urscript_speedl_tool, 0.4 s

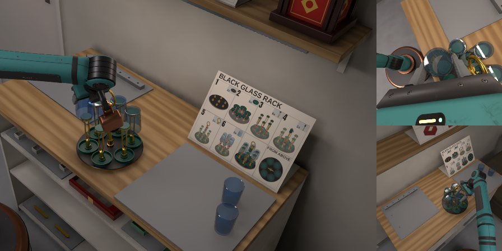R -265 815 1101, -36 79 49, 80 0 59, 61. Base. Camera 1064, 7 63 77, 99 -11 0

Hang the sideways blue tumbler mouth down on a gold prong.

speedl(in_tool([-0.031, -0.003, 0.036, 0.00, 0.00, 0.00]), a=5)
rq_move(137)
set_base([0.000, 0.000, 0.000])
